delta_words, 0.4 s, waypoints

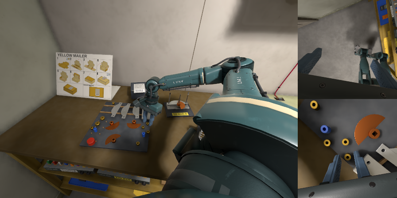R -6 464 420, -13 98 -16, -78 0 63, 29. L -559 138 -150, 0 100 0, 67 0 74, 110. Base. Head -48 37. Camera 497, 0 60 80, 100 0 0

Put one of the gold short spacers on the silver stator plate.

R down 5 away 1 tipaway 0 B500500500
